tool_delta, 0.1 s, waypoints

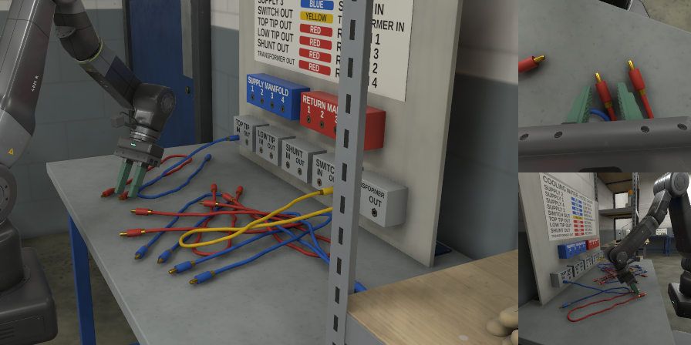R -305 481 1304, -28 87 -40, -80 1 59, 34. Base. Camera 498, 0 31 95, 100 -1 0

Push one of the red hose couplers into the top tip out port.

R500500500499500501466 B500500500
